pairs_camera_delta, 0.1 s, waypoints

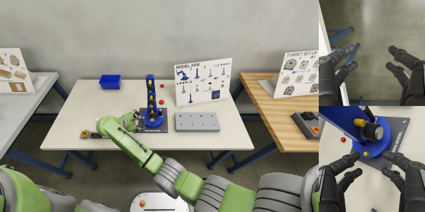R -116 86 774, 36 2 93, 37 92 -16, 38, tips 19 -28 146, 18 27 146, -18 27 146, -18 -27 146. L -603 304 515, 0 62 79, 1 79 -62, 58, tips 18 37 146, 18 -37 147, -18 -37 147, -18 37 147. Base. Head 0 52. Camera 796, 0 -61 -79

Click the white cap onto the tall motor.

R: position x=-12 y=+9 z=+7 rotation rx=-6.1 ry=-1.5 rz=+17.6 grip=+1 thumb thumb_x=+0 thumb_y=+0 thumb_z=+0 index index_x=+0 index_y=+0 index_z=+0 middle middle_x=+0 middle_y=+0 middle_z=+0 ring ring_x=+0 ring_y=+0 ring_z=+0 | L: position x=+0 y=+0 z=+0 grip=-1 thumb thumb_x=+0 thumb_y=+0 thumb_z=+0 index index_x=+0 index_y=+0 index_z=+0 middle middle_x=+0 middle_y=+0 middle_z=+0 ring ring_x=+0 ring_y=+0 ring_z=+0 | base forward=+0 left=+0 turn_left=+0.0
